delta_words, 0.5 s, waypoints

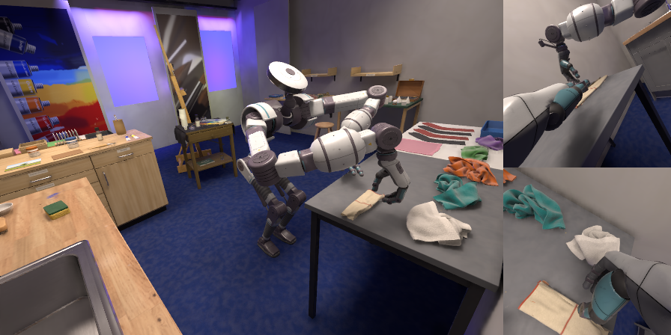R 483 512 803, -23 89 39, 62 44 -65, 32, tips 21 32 153, 30 84 155, 6 84 154. L 467 600 1106, 1 91 -42, -4 42 91, 35, tips 73 -128 92, 38 -177 119, 6 -189 126. Base. Camera 1407, -3 41 91, 100 8 0

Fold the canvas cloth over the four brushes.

R down 1 tipaway 0 open 1t500500500i500500500m500500500 L left 47 down 24 near 98 ccw 9 close 1t500500500i500500501m500500500 B500500500
